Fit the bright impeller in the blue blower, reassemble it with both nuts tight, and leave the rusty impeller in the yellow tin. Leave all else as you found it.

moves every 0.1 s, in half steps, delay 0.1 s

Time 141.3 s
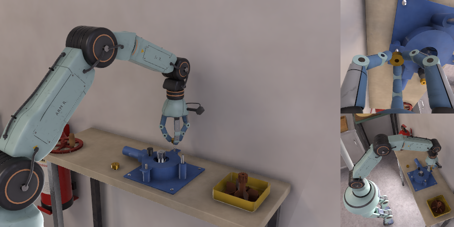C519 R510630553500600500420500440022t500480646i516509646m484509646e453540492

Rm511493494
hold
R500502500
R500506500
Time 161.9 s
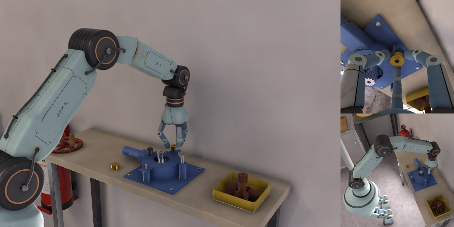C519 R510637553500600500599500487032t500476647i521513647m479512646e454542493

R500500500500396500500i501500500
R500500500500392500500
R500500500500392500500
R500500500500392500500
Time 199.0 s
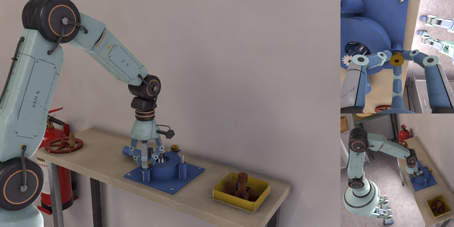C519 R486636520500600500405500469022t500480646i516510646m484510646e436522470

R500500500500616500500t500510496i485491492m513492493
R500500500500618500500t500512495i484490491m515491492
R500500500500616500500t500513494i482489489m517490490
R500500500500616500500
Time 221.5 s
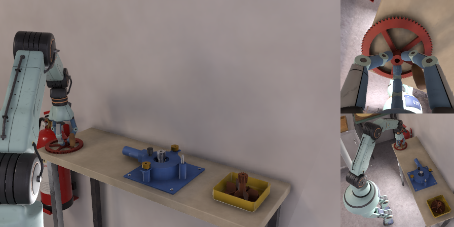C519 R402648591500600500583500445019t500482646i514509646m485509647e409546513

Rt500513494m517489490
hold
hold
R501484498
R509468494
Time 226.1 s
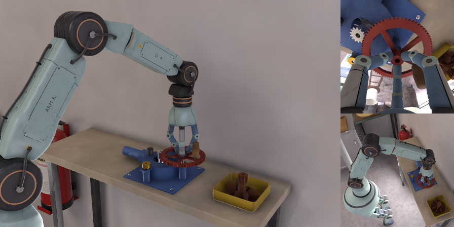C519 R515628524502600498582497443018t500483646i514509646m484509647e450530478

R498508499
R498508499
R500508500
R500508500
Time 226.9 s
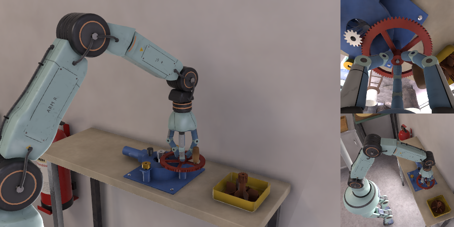C519 R515633524502600498582497443018t500483646i514509646m485510647e451531479

R500498500
hold
hold
hold
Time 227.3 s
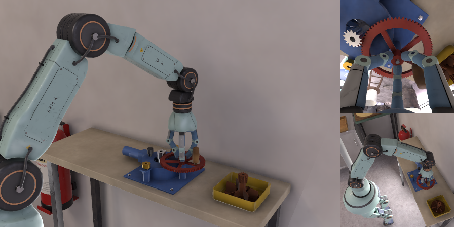C519 R515632524502600498582497443019t500483646i515509646m485510647e451531479

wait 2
R498500499t499513494i483492490m518488489
Rt500504498i494497497m507496497
Rt500499500i501500500m499500500
Rt500497500i502501500m497501500
R500500500t500495500i503502500m496502500
Rt500489500i509505500m490505500
Rt500491500i509505500m492504500
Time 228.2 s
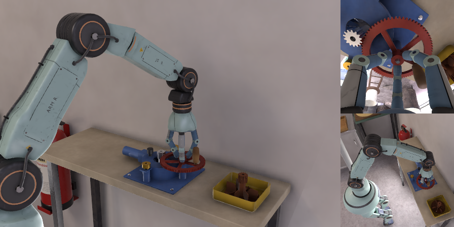C519 R515632524502600498582497443027t500478646i518511646m481512647e451531479

Rt500495500i506503500m495502500
hold
hold
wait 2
R499496502t500497500i502501500m498502500
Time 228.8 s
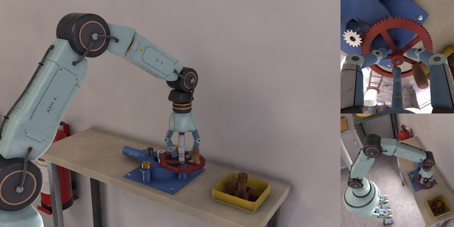C519 R515632524502600498582497443042t500471647i525515647m475514647e451531479

R500486500
R500472500t500498500i502501500
R500448500
R497426498
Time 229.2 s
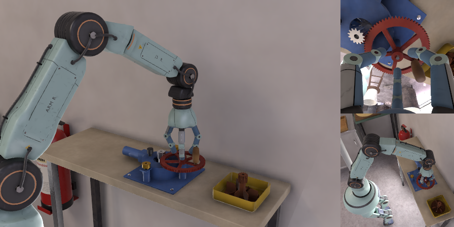C519 R515626524502600498582497443047t500468647i527516647m473516647e450530477

R486420488
R472430477502502501500
R453446462
R439460450502500504500
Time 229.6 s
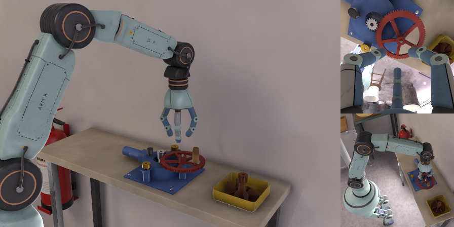C519 R509611520502600499582498442047t500468647i527516647m473516647e441523470

R441470451
R454478460
R469486475
R481492485
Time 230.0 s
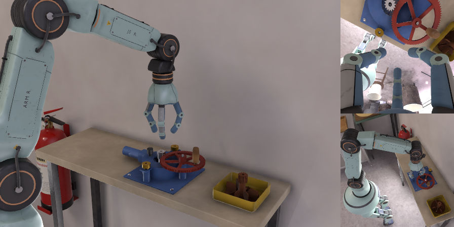C519 R498605511501600500582499442047t500468647i527516647m473516647e431518462

hold
hold
R500500500502500501500
hold
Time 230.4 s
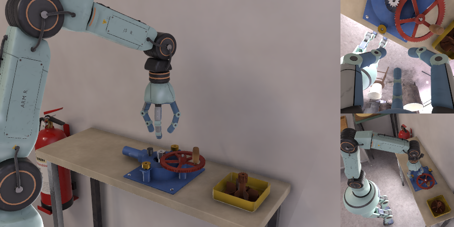C519 R497605511500600500582500442047t500468647i527516647m473516647e430518461

hold
hold
hold
hold
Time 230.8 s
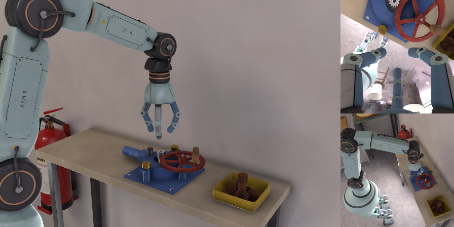C519 R497605510500600500582500442047t500468647i527516647m473516647e430518461

hold
hold
hold
hold
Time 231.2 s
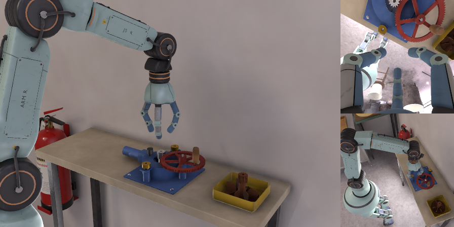C519 R497605510500600500582500442047t500468647i527516647m473516647e430518461

done
